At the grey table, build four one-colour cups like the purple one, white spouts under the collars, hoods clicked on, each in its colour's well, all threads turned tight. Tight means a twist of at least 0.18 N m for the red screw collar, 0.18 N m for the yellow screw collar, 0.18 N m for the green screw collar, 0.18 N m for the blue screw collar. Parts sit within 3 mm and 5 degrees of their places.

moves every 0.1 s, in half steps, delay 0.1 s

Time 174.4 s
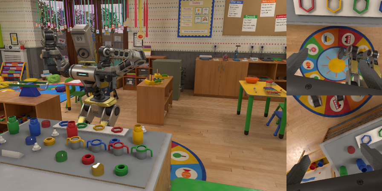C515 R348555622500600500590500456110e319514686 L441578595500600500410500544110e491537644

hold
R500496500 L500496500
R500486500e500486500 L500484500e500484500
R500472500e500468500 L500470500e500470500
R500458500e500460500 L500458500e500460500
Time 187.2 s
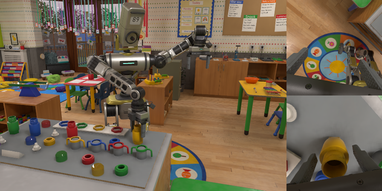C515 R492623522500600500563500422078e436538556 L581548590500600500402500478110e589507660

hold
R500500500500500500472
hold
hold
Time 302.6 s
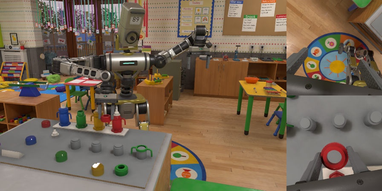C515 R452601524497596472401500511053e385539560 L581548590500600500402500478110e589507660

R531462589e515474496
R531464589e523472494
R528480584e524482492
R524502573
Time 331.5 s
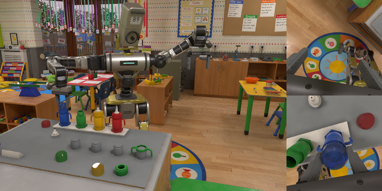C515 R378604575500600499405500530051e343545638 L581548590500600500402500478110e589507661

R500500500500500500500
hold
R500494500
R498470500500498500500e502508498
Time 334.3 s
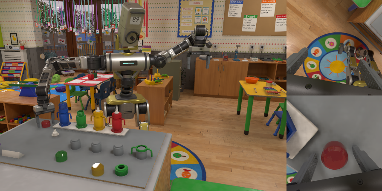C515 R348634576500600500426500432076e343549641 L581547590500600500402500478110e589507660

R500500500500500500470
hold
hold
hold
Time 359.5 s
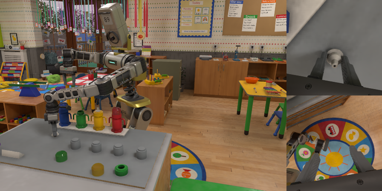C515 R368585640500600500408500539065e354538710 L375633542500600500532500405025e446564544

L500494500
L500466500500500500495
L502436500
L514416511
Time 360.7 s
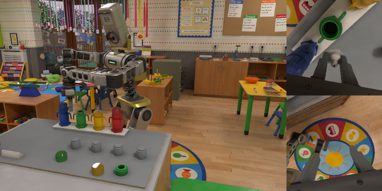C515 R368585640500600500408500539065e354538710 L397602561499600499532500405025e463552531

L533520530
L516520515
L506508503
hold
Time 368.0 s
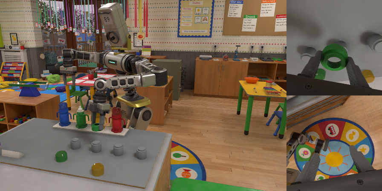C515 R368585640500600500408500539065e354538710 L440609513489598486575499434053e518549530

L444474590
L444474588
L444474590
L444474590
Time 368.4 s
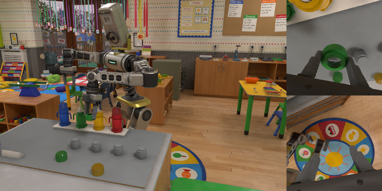C515 R368584640500600500408500539065e354538710 L427603533489598486575499434053e506550527

L446476590e412498495
L444474588
L444474588
L446478588
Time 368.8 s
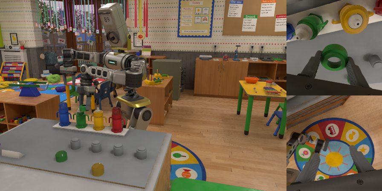C515 R368585640500600500408500539065e354538710 L414597553489598486575499434053e487550526

L450488581
L467516553
L486540524
L497532506
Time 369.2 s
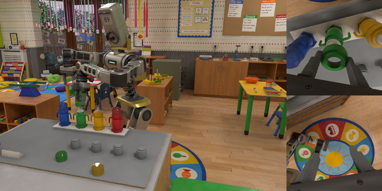C515 R368585640500600500408500539065e354538710 L405598567489598486575499434053e468551529

hold
hold
L500500500
L500502500
L500516502
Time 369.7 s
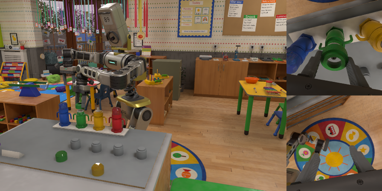C515 R368585640500600500408500539065e354538710 L405600567489598487575500434053e468553530

L500532502
L500536500
L500530500
L500518500
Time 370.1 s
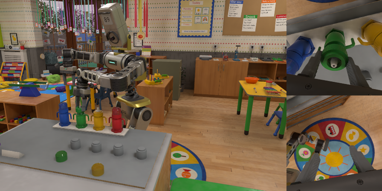C515 R368585640500600500408500539065e354538710 L405607568489598487575500434053e468556530

hold
hold
L500502502500500500517
hold
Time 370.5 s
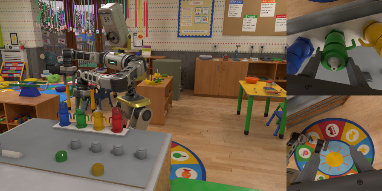C515 R368585640500600500408500539065e354538710 L405608568489598486575500434053e468557530

hold
hold
L502500498502492498500
L502500498507478495500
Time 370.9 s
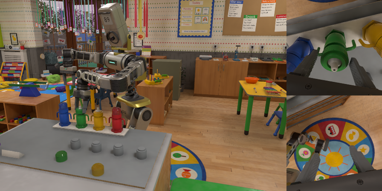C515 R368585640500600500408500539065e354538710 L405608568489598486575500434070e468557530

L500498500512466492500e491496503
L500498502516456491500
L502498500515456493500
L502500500513464494500
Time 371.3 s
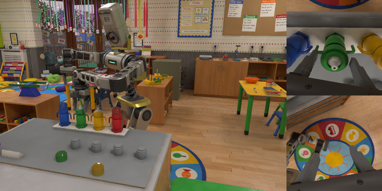C515 R368585640500600500408500539065e354538710 L405608568497600494591500458070e467557531

L500500500511456496500
L500500500504436499500
L500500500500424500500
L500502500500420500500
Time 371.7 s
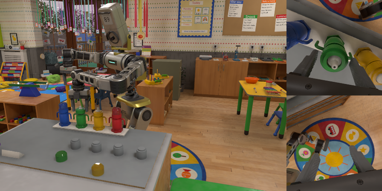C515 R368585640500600500408500539065e354538710 L405608568500600500600500498070e467558531

L500502500500418500500
L500502500500418500500
L500502502500436500500
L500500500500470500500
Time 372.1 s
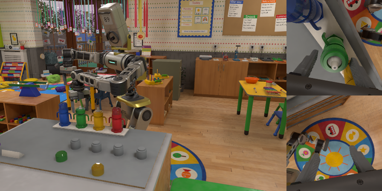C515 R368585640500600500408500539065e354538710 L405608568500600500583500555070e467561531

L500500500500492500479
L500500500
hold
hold
L500500500500526500493
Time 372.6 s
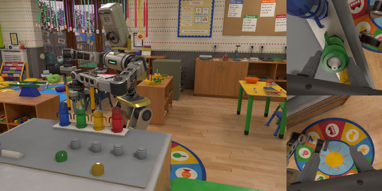C515 R368585640500600500408500539065e354538710 L405608568500600500579500562054e467561531

L500500500500570500504
L500500500500598500500
L500500500500606500500
L500500500500608500500e501484496
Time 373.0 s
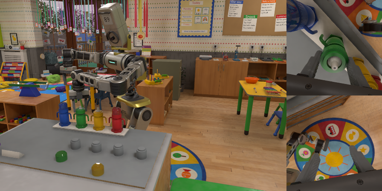C515 R368585640500600500408500539065e354538710 L405608568500600500598500522054e467560531

L500500500500608500500
L500500500500608500500
L500500500500608500500
L500500500500608500500
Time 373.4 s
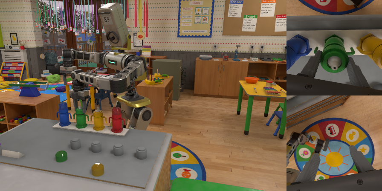C515 R368585640500600500408500539065e354538710 L405608568500600500582500443054e467557531

L500500500500608500500
L500500500500610500500
L500500500500610500500
L500500500500608500500
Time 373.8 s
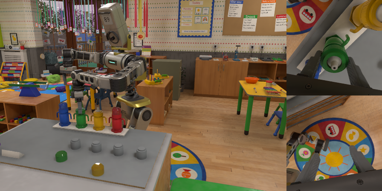C515 R368585640500600500408500539065e354538710 L405609568500600500514500401054e467556530

L500500500500608500500
L500500500500608500500
L500500500500608500500e500488498
L500500500500608500500
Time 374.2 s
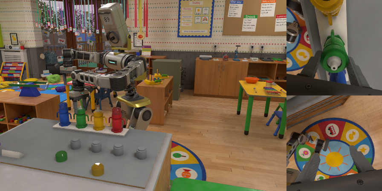C515 R368585640500600500408500539065e354538710 L405609568500600500436500423054e467555530

L500500500500608500500
L500500500500608500500
L500500500500608500500
L500500500500608500500
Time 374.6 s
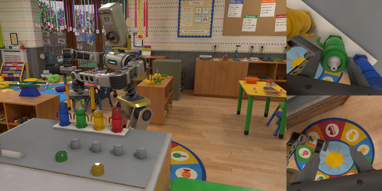C515 R368585640500600500408500539065e354538710 L405609568500600500400500494054e467553530

L500500500500608500500
L500500500500608500500
L500500500500608500500e498490500
L500500500500608500500
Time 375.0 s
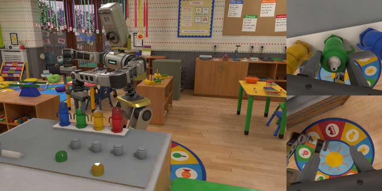C515 R368585640500600500408500539065e354538710 L405609568500600501428500569054e467552530

L500500500500610500500
L500500500500610500500
L500500500500608500500
L500500502500582500500
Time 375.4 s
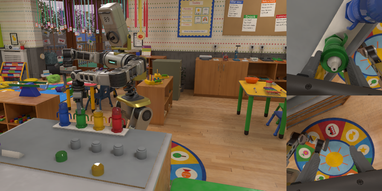C515 R368585640500600500408500539065e354538710 L405609568500600500502500600054e467551530

L500500502500540500500
L500500500500510500512
hold
L500500500
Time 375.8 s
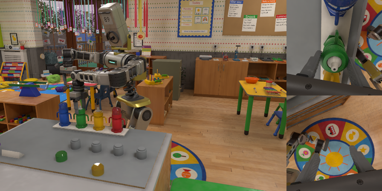C515 R368585640500600500408500539065e354538710 L405609568501600500539500592066e466550530

hold
L500500500500476500500
L500500500500432500500
L500500500500402500500e502498498
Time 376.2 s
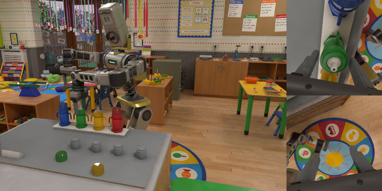C515 R368585640500600500408500539065e354538710 L405609568500600500525500597066e466550530

L500500500500394500500
L500500500500392500500
L500500500500392500500
L500500500500392500500
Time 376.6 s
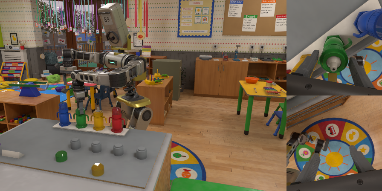C515 R368585640500600500408500539065e354538710 L405609568500600500447500585066e466551530

L500500500500392500500
L500500500500392500500
L500500500500392500500
L500500500500392500500
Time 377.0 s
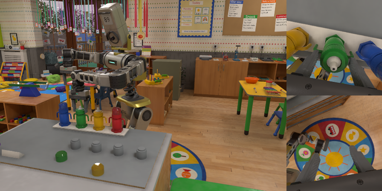C515 R368585640500600500408500539065e354538710 L405609568500600500402500519066e467552530

L500500500500392500500
L500500500500392500500e500498500
L500500500500392500500
L500500500500392500500
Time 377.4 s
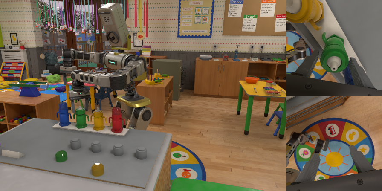C515 R368584640500600500408500539065e354538710 L405609568500600500419500441066e467553530

L500502500500392500500
L500500500500392500500
L500500500500392500500
L500500500500392500500
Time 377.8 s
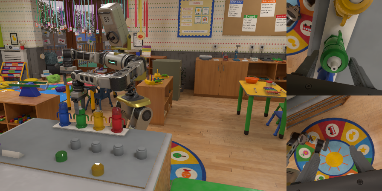C515 R368585640500600500408500539065e354538710 L405609568500600500489500401066e467555530

L500500500500392500500
L500500500500392500500
L500500500500392500500
L500500500500392500500
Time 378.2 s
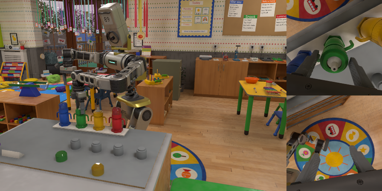C515 R368585640500600500408500539065e354538710 L405609568500600500565500424066e467557531

L502500500500392498500
L500500500500392498500e498502502
L500500500500392500500
L500500500500392500500
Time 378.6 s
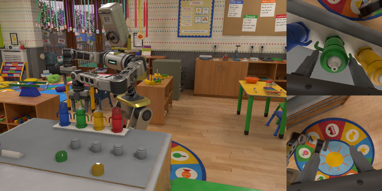C515 R368584640500600500408500539065e354538710 L405609568500600500600500497066e467559531

L500500500500390500500
L500500500500416500483
L500500500500460500500
hold
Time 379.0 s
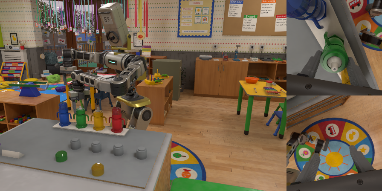C515 R368585640500600500408500539065e354538710 L405609568500600500580500560054e467561531

hold
L500500500500502500493
L500500500500502500504
hold
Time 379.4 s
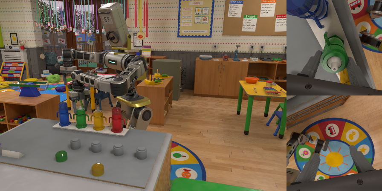C515 R368585640500600500408500539065e354538710 L405609568500600500579500561054e467561531

hold
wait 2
L500500500500544500500
L500500500500590500500
L500502500500606500500
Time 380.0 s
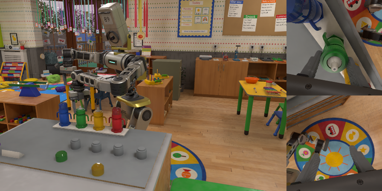C515 R368585640500600500408500539065e354538710 L405609568500600500591500541054e467561531

L500502500500608500500
L500502500498608500500
L500502500498608500500
L500502500500608500500
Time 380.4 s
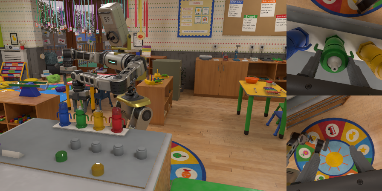C515 R368585640500600500408500539065e354538710 L405609568500600500592500461054e467559531

L500502500500606500500
L500502500500606500500e501484496
L500502500500608500500
L500502500500608500500
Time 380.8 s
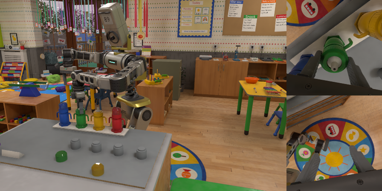C515 R368585640500600500408500539065e354538710 L405609568500600500535500406054e467556531

L500502500500608500500
L500502500500608500500
L500502500500608500500
L500502500500608500500
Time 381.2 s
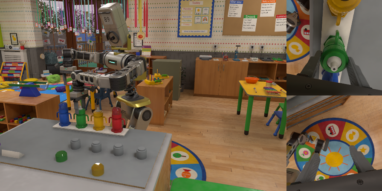C515 R368585640500600500408500539065e354538710 L405609568500600500455500411054e467555530

L500502500500608500500
L500502500500606500500
L500502500500606500500
L500502500500608500500
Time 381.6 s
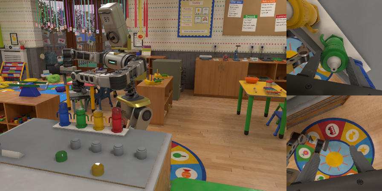C515 R368585640500600500408500539065e354538710 L405609568500600500404500471054e467554530

L500502500500604500500
L500502500500578500500
L500500500500550500500
L500500500500538500500
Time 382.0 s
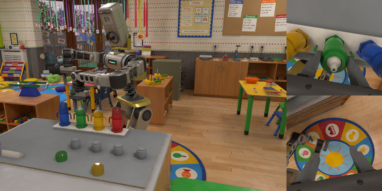C515 R368585640500600500408500539065e354538710 L405609568500600500407500537054e467553530

L500500500500536500500
L500500500500534500500
L500500500500540500500e498490500
L500500500500566500500
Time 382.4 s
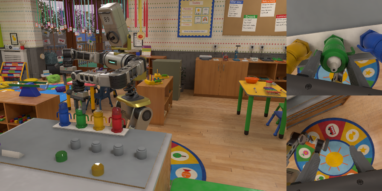C515 R368585640500600500408500539065e354538710 L405609568500600500421500561054e467552530

L500500500500592500500
L500502500500604500500
L500502500500602500500
L500500500500578498500
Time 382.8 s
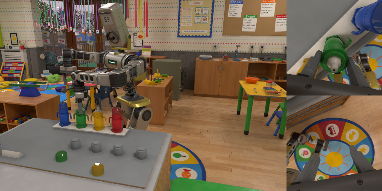C515 R368584640500600500408500539065e354538710 L405609568500600500478500597054e467551530

L500500500500550498500
L500500500500538500500
L500500500500536500500
L500500500500536500500
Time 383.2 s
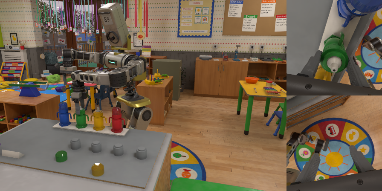C515 R368585640500600500408500539065e354538710 L405610568500600500517500598054e467550530

L500500500500532500500
L500500500500520500500
hold
hold
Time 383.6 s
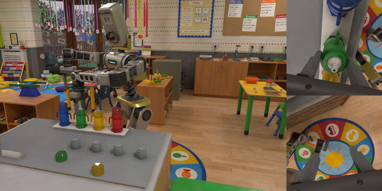C515 R368585640500600500408500539065e354538710 L405610568500600500536500593054e467550530

hold
hold
L500500500500500500512
hold
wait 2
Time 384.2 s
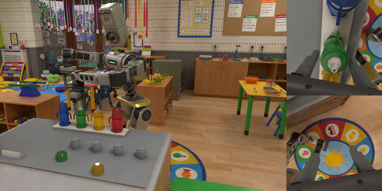C515 R368585640500600500408500539065e354538710 L405610568500600500536500593066e467550530

L500500500500492500500
L500500500500458500500
L500500500500426500500
L500500500500432500500
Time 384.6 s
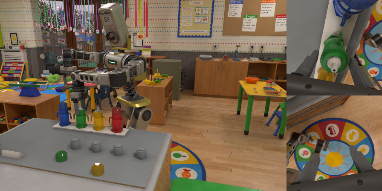C515 R368585640500600500408500539065e354538710 L405610568500600500515500599066e467550530

L500500500500454500500
L500502502500464500500
L502502502500466500500e502496498
L502500500500468500500
